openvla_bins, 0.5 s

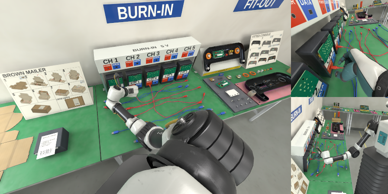R -99 -60 862, -15 -6 99, 98 -12 14, 12, tips 14 28 124, 15 67 125, 6 44 68, -10 40 61, -22 40 55. Base. Head -49 49. Camera 688, 2 -65 -76

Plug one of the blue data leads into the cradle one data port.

101 153 78 100 70 64 35 129 127 128 128 128 128 128 128 131 128 128 130 128 129 131 128 128 128 128 128
